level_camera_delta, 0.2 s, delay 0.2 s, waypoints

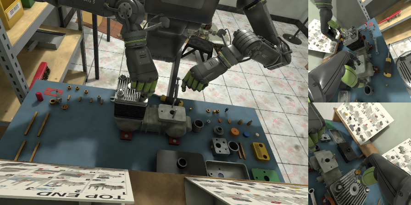R 47 436 428, 2 100 -2, 47 -2 -88, 8, tips 15 31 124, 16 64 126, 7 45 63, -10 43 56, -22 42 51. L 233 480 519, 0 100 0, 95 0 30, 39, tips 15 -10 124, 15 -84 125, 7 -43 74, -10 -40 66, -21 -39 60. Base. Camera 662, 13 74 66, 98 -18 0

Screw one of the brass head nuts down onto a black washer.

R501497498500426500502t500497500i499500500m499498509r500496508l501498508 L500500500499500500499t500501501i500500500m500500499r500500499l500500499 B500500500
